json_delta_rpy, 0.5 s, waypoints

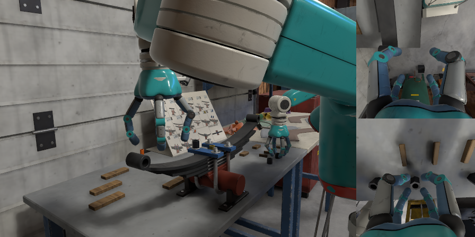R 329 -401 22, -1 0 -100, -81 -58 0, 34, tips 0 -24 123, 23 0 124, 0 23 123, -23 0 123. L 376 367 259, -1 -1 -100, -78 -63 1, 77, tips 0 45 123, 45 0 123, 0 -45 123, -45 0 123. Base. Camera 76 765 381, 54 -83 -17, -84 -54 -3

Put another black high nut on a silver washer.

{"right": {"position": {"x": -0.3, "y": 0.3, "z": -3.9}, "rotation": {"roll": -0.1, "pitch": -0.3, "yaw": 0.0}, "grip": 0.25, "thumb": {"thumb_x": 0.0, "thumb_y": 2.5, "thumb_z": 0.0}, "index": {"index_x": -2.9, "index_y": 0.0, "index_z": 0.0}, "middle": {"middle_x": 0.0, "middle_y": -2.5, "middle_z": 0.0}, "ring": {"ring_x": 2.4, "ring_y": 0.0, "ring_z": 0.0}}, "left": {"position": {"x": -0.5, "y": 0.1, "z": 0.0}, "thumb": {"thumb_x": 0.0, "thumb_y": 0.4, "thumb_z": 0.0}, "index": {"index_x": -0.2, "index_y": 0.0, "index_z": 0.0}, "middle": {"middle_x": 0.0, "middle_y": 0.2, "middle_z": 0.0}, "ring": {"ring_x": 0.3, "ring_y": 0.0, "ring_z": 0.0}}, "base": {"forward": 0.2, "left": 0.0, "turn_left": 0.0}}
